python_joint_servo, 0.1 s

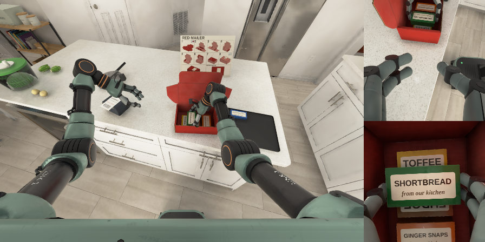R joints 43 -9 53 17 -93 11, 635 -63 47, 3 40 -92, 100 -6 0, 100, tips 0 -60 146, 12 56 147, -12 56 147. L joints 45 18 70 63 -110 15, 613 212 212, 4 -71 -71, -100 -4 -2, 37, tips 0 28 145, 12 -26 147, -12 -26 146. Torso joints 828. Base. Head 0 52. Camera 130 1 668, 61 0 -79, 0 -100 0
right.servo_j([0.758, -0.150, 0.934, 0.301, -1.618, 0.189])
right.gripper.move(0.100)
right.move_thumb(0.000, -0.060, 0.146)
right.move_index(0.012, 0.056, 0.147)
right.move_middle(-0.012, 0.056, 0.147)
left.servo_j([0.782, 0.311, 1.229, 1.095, -1.924, 0.264])
left.gripper.move(0.037)
left.move_thumb(0.000, 0.028, 0.145)
left.move_index(0.012, -0.026, 0.147)
left.move_middle(-0.012, -0.026, 0.146)
torso.move(0.828)
base.move(0.000, 0.000, 0.000)
head.move(-0.001, 0.906)

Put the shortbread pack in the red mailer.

right.servo_j([0.760, -0.150, 0.926, 0.302, -1.619, 0.190])
right.gripper.move(0.102)
right.move_thumb(0.000, -0.062, 0.146)
right.move_index(0.012, 0.058, 0.147)
right.move_middle(-0.012, 0.058, 0.147)
left.move_middle(-0.012, -0.026, 0.147)
